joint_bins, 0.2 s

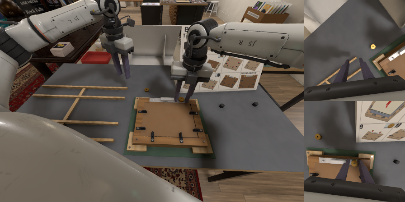R joints 104 -2 -106 68 -70 80 48, 487 57 52, 0 0 -100, 33 -95 0, 36. L joints 92 59 -80 93 -88 102 28, 479 350 93, 0 0 -100, -10 -99 0, 40. Torso joints 307. Base. Camera 139 34 421, 58 28 -77, 44 -90 0

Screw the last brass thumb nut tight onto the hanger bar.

132 129 131 127 131 133 126 71 127 121 128 129 128 127 167 79 128 128 128 128
